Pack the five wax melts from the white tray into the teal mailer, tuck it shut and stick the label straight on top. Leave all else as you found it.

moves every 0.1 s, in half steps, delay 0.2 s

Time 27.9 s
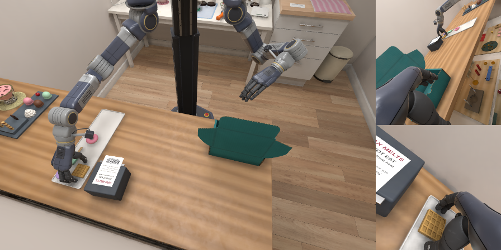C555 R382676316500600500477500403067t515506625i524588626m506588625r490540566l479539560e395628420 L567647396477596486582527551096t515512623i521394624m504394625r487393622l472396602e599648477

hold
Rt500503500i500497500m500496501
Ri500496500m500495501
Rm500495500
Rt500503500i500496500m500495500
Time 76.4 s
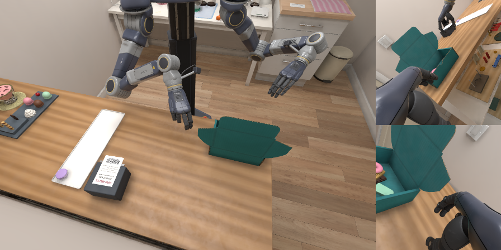C555 R487650357507599485522484404051t515514624i524579626m507580625r490540566l479539560e411644407 L598647403479596482571528564096t515512623i521394624m504394625r487393622l472396602e596646481

R398502469504528499500e466504537
R398502469504528499500e470502536
R396504472504530501500e475500531
R398504471504530501500e478498528 L499498502
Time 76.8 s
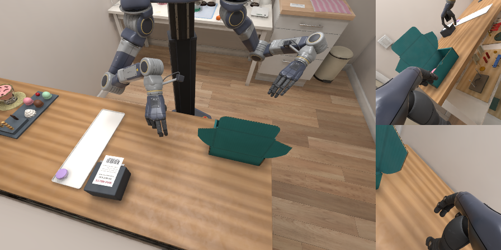C555 R465651350505599487501487401051t515514624i524579626m507580625r490540566l479539560e403645416 L598647403479596482571528564096t515512623i521394624m504394625r487393622l472396602e596646481

R398502469504528499500e479496524
R398502469504528499500e480494519
R398502471504528501500e482492513
R398502471504528501500e483490508
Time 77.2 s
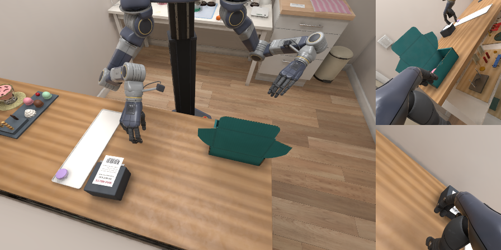C555 R442652343503599490479491403051t515514624i524579626m507580625r490540566l479539560e398644421 L598647404479596482571528564096t515512623i521394624m504394625r487393622l472396602e596646481

R398502471504528499500e483488504
R398502471502528500500e484486500
R398502471502530501500e485484496
R398502471504530501500e485480491
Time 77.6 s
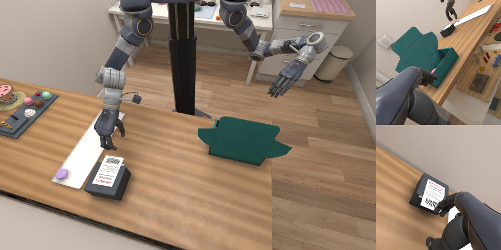C555 R420652336501600493459494409051t515514624i524579626m507580625r490540566l479539560e394642423 L598647404479596482571528564096t515512623i521394624m504394625r487393622l472396602e596646481

R398502469504528499500e487478489
R398502469502528500500e486476485
R400504471502528501500e487474481
R400502471502528501500e488470476
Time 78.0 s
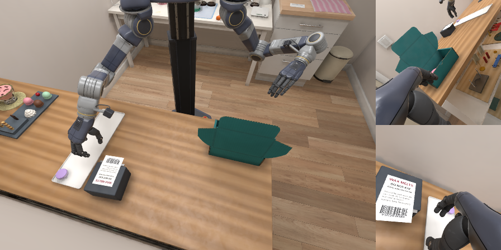C555 R397653329501600496440497420051t515514624i524579626m507580625r490540566l479539560e391637420 L598647404479596482571527564096t515512623i521394624m504394625r487393622l472396602e596646481

R400502471502528500500e491468473
R401502473502528500500e494466468
R405502474502528501500e496462466
R423500478500522502500
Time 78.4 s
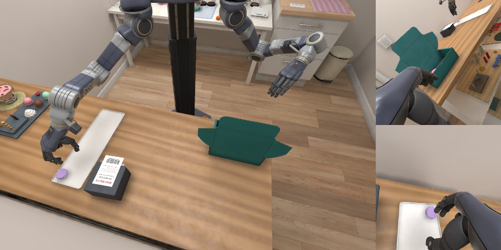C555 R375654322501600499424500435051t515514624i524579626m507580625r490540566l479539560e389630414 L598647404479596482571527564096t515512623i521394624m504394625r487393622l472396602e596646481

R444498483500516502500
R471498493500508502500
R492498500
hold
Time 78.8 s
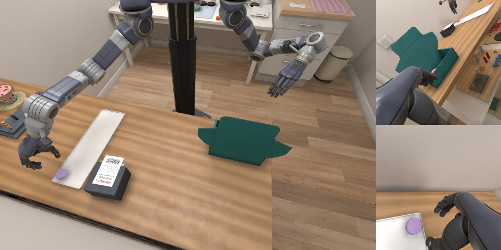C555 R362654318500600500416500445051t515514624i524579626m507580625r490540566l479539560e389624409 L598647403479596482571527564096t515512623i521394624m504394625r487393622l472396602e596646481

hold
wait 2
R502498500
hold
R502498501
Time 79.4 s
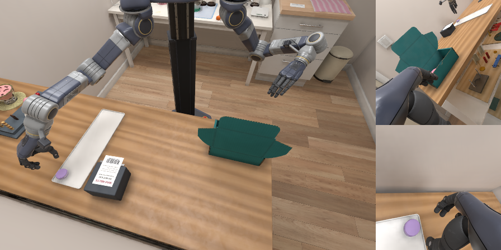C555 R362655318500600500416500445051t515514624i524579626m507580625r490540566l479539560e389624409 L598647403479596482571527564096t515512623i521394624m504394625r487393622l472396602e596646481

hold
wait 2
Rt500497500i499504500m499495498
Rt500489501i497513501m498479488
Rt500480500i495520500m499467468
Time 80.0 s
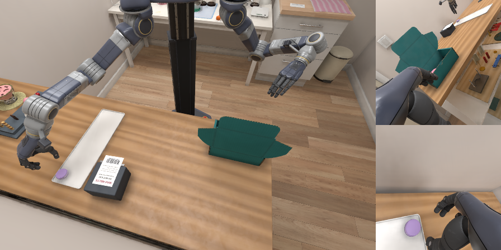C555 R362655317500600500417500445051t515514624i524580626m507580625r490540566l479539560e389624409 L598647404479596482571527564096t515512623i521394624m504394625r487393622l472396602e596646481

Rt500478499i494520498m500471460
Rt500484498i494513497m501485466
Rt500492498m501498482
Rm501499491
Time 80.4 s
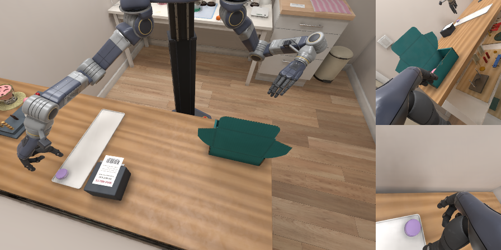C555 R362655317500600500417500445066t515493624i518602625m505545589r490540566l479539560e389624409 L598647404479596482571527564096t515512623i521394624m504394625r487393622l472396602e596646481

Rm500500495
Rt500508501i500496501m500499497
Rt500515501i500489501
Rt500516498i500488501
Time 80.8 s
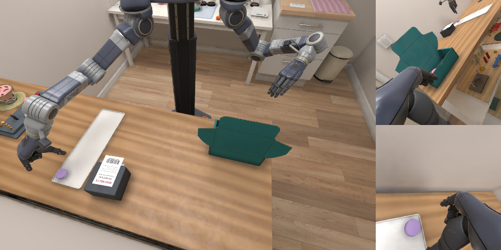C555 R362655317500600500417500445072t515488623i515605624m506544575r490540566l479539560e389624409 L598647404479596482571527564096t515512623i521394624m504394625r487393622l472396602e596646481

Rt500513493i500487495
Rt500512485i499487488
Rt501509489i500489489
Rt500507500i501491498m500500499r500500499l500500499
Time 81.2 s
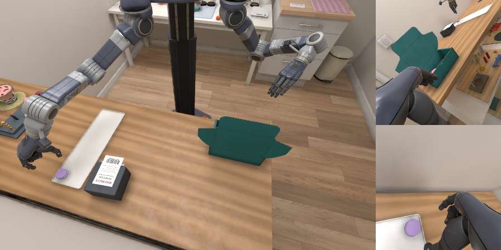C555 R362655317500600500417500445044t515508620i515588623m506543574r490540566l479539560e389624409 L598647404479596482571527564096t515512623i521394624m504394625r487393622l472396602e596646481

Rt500500498i500499496m500501500r500500501l501500500
R500502502t498500496i500499494m500501500l501500500
R505522497t499499494m500500501r500500501l500500501
R510544489500496500500t500500497
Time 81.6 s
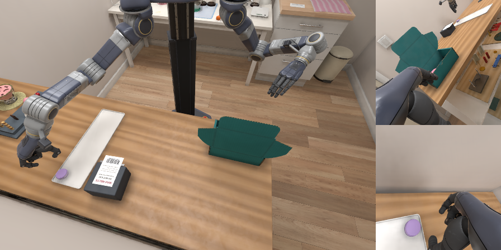C555 R362655317500600500417500445032t516515613i516579614m506544574r490540566l479539559e389624409 L598647404479596482571527564096t515512623i521394624m504394625r487393622l472396602e596646481

R511562485500494500500
R511568485500494500500
R508562490
R505552497e508512500
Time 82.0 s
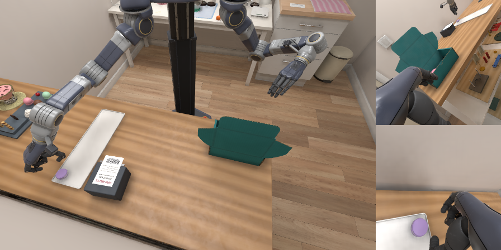C555 R364666315500600500418500443032t515515608i516579609m506544575r490540566l479539560e393628408 L598647403479596482571527564096t515512623i521394624m504394625r487393622l472396602e596646481

R502542501498498500500
R501532504
R505520505
R510506506
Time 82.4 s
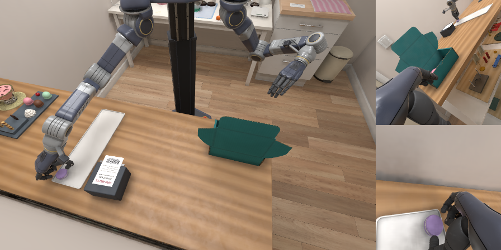C555 R365677314500600500419500441032t515515608i516579609m506544575r490540566l479539560e394631408 L598647404479596482571527564096t515512623i521394624m504394625r487393622l472396602e596646481

R513502509
R511502512
R506502507
R498502500
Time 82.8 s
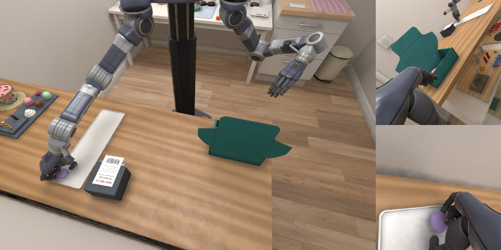C555 R367679315500600500419500441032t515515608i516579609m506544575r490540566l479539560e394633410 L598647403479596482571527564096t515512623i521394624m504394625r487393622l472396602e596646481

R496504499
R498504500
hold
R500500502
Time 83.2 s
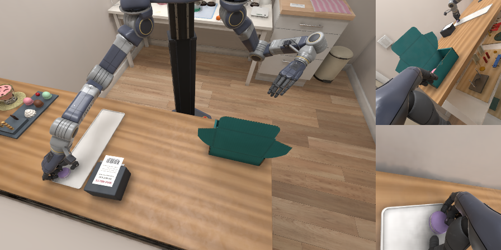C555 R367680315500600500419500441032t515515608i516579609m506544575r490540566l479539560e395633410 L598647403479596482571527564096t515512623i521394624m504394625r487393622l472396602e596646481

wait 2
R499500502t501503498i501496498
R499502502t501505498i501495499
R500502502
Rt500505500i500495500
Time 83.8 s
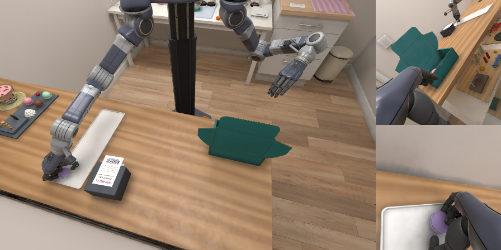C555 R367680315500600500419500441029t516516607i516577608m506544575r490540566l479539560e395633410 L598647404479596482571527564096t515512623i521394624m504394625r487393622l472396602e596646481

Ri500501500
Rt500500499i500498499m500500499r500500499l500500499
Rt500501499i500497499m500500497r500500497l501500497
R499498502
R499486502t500502500m500500497r500500497
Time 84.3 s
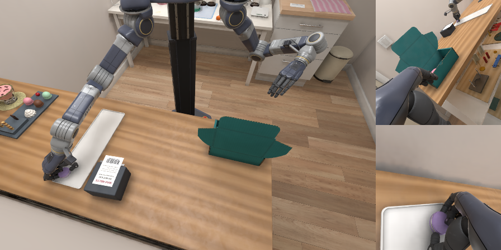C555 R367681315500600500419500441025t516519606i516574607m506544573r490540565l479539559e395633410 L598647404479596482571527564096t515512623i521394624m504394625r487393622l472396602e596646481

R500472502t500502500m500500497r500500497l500500497
R500450502i500497499m500500497r500500497
R503432503m500500497
R516418506500498498500t500503499m500500497r500501498l500501499e484476500
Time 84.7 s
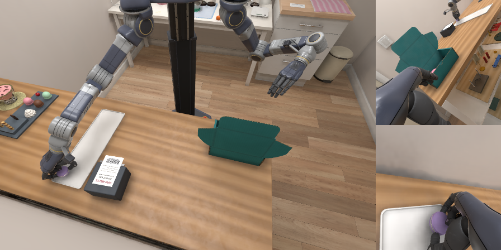C555 R367675315500600500419500441024t516520607i516574608m506544569r490540561l479539555e394632410 L598647403479596482571527564096t515512623i521394624m504394625r487393622l472396602e596646481

R536416514498494499500e483482506
R563436522494488499500
R586462531492484500500
R597478534494482499500
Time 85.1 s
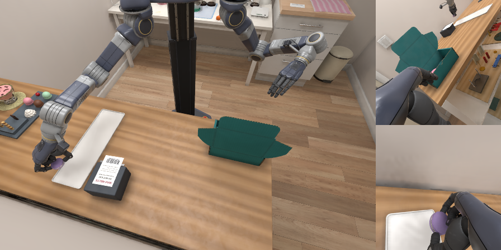C555 R375659317500600497422498437024t516520606i516574607m506544567r490541560l479540554e391630412 L598647404480596482571527564096t515512623i521394624m504394625r487393622l472396602e596646481

R599482534493482498500e508530525
R599484534491480498500e509526520
R599484534492480500500e513526518
R599484534494480499500e515522511
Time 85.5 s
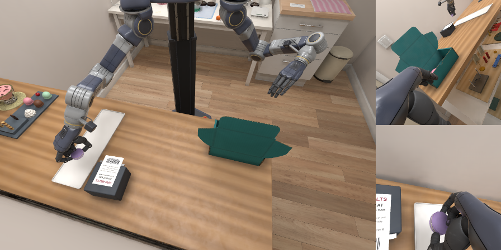C555 R396654324502600490432494427024t516520606i516574607m506544567r490541560l479540554e393637418 L598647403479596482571527564096t515512623i521394624m504394625r487393622l472396602e596646481

R601486533494478499500e516520508
R601490533494476499500e518520506
R599490533496476499500e517516502
R597490534496474499500e516512498
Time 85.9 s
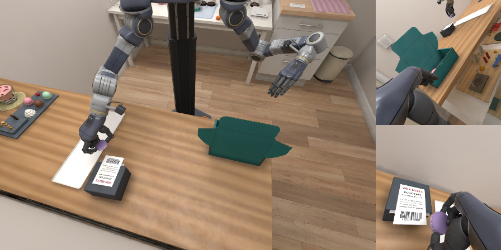C555 R418651332503599485444489418024t516520606i516574607m506544567r490541560l479540554e396642420 L598647404479596482571527564096t515512623i521394624m504394625r487393622l472396602e596646481

R597492534496472501500e515512494
R597494536497472503500e516510490
R599496535497470503500e518506487
R597496534498470500500e517502484
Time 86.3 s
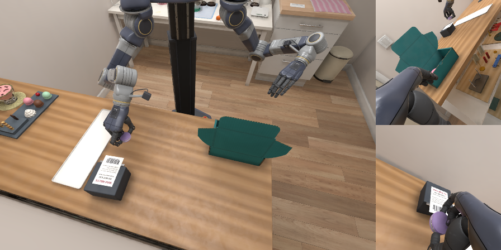C555 R440649339505598483462486408024t516520606i516574607m506544567r490541560l479540554e400645419 L598647404479596482571527564096t515512623i521394624m504394625r487393622l472396602e596646481

R597498534499468502500e518502479
R597498536497468503500e521500474
R597498536499468502500e521498470
R595500536499466504500e525494467
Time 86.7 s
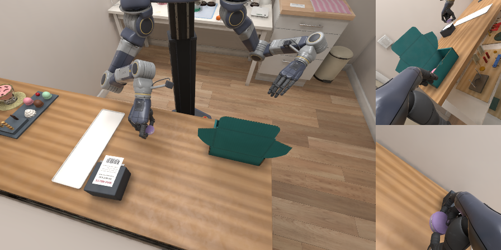C555 R462649347507598482486483403024t516520606i516574607m506544567r490541560l479540554e404645415 L598647404479596482571527564096t515512623i521394624m504394625r487393622l472396602e596646481

R595500536499466504500e526492465
R595500534499466502500e532492461
R597500534499466502500e535490458
R596500532497466503500e541486457
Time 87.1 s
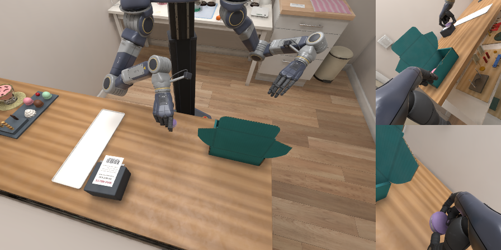C555 R483649355508598483512482402024t516520606i516574607m506544567r490541560l479540554e410644407 L598647404479596482571527564096t515512623i521394624m504394625r487393622l472396602e596646481

R598500530499468504500e547484456
R599504519501474504500e558480453
R602504504500478502500e567478453
R600506486502486501500e573474453
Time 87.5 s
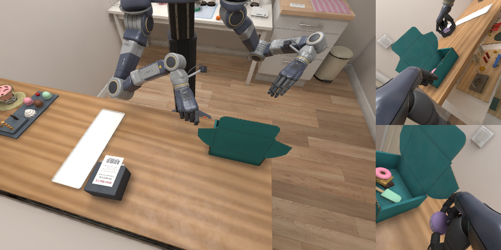C555 R506650361508598484535483408024t516520606i516574607m506544567r490541560l479540554e422640397 L598647404479596482571527564096t515512623i521394624m504394625r487393622l472396602e596646481

R596508472505492503500e578470458
R592508465507498502500e580468466
R586508463506500501500e578468475
R569506469504500501500e564472482
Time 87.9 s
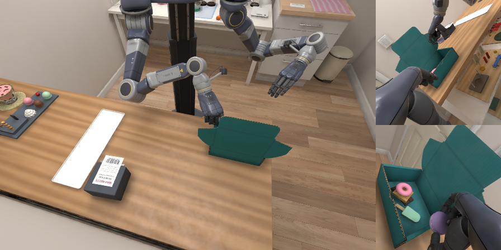C555 R528652356506599489542487410024t516520606i516574607m506544567r490541560l479540554e439633388 L599647403479596482571527564096t515512623i521394624m504394625r487393622l472396602e596646481

R550504476
R523500486
hold
R496498501
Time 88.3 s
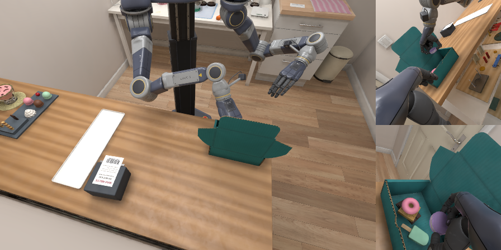C555 R540653351505599491542490410024t516520606i516574607m506544567r490541560l479540554e450628385 L599647404479596482571528564096t515512623i521394624m504394625r487393622l472396602e596646481

hold
hold
hold
R496498501
R494498501
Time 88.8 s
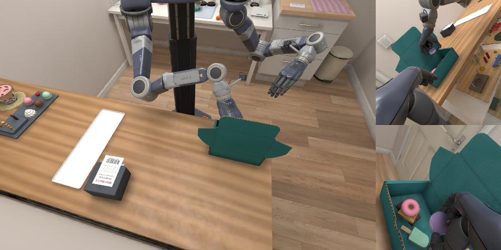C555 R540653351506599491542489410024t516520606i516574607m506544567r490541560l479540554e450629385 L599647404479596482571528564096t515512623i521394624m504394625r487393622l472396602e596646481

hold
hold
hold
R498526500507500504500
R500552500515500509500
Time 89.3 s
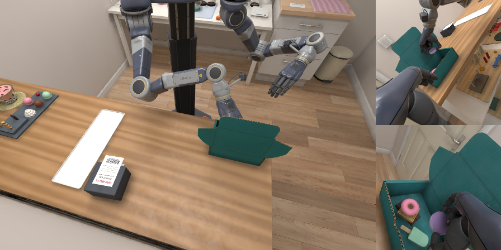C555 R539653351506599491542489410024t516520606i516574607m506544567r490541560l479540554e450629385 L599647404479596482571528564096t515512623i521394624m504394625r487393622l472396602e596646481

R500566498514500507500
R498570500509500504500
R497566503e497518513
R497556503e494516510
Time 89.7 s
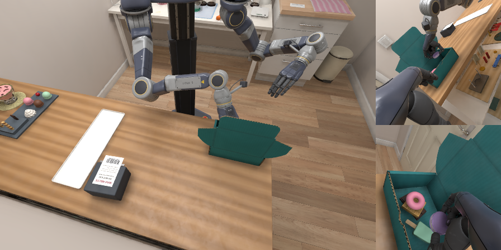C555 R539665351501600500542499409024t516520606i516574607m506544567r490541560l479540554e451632388 L599647404479596482571528564096t515512623i521394624m504394625r487393622l472396602e596646481

R496544501
R498530500
R498514500
R499504502
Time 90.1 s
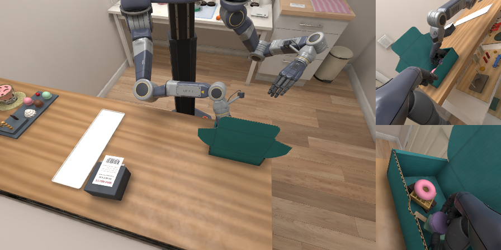C555 R539676351500600500542500409024t516520606i516574607m506544567r490541560l479540554e450636390 L598647404479596482571528564096t515512623i521394624m504394625r487393622l472396602e596646481

hold
hold
R499496502t500501500i500498500
R499494502t500499500i500499500
R498492500t498498500i500501500
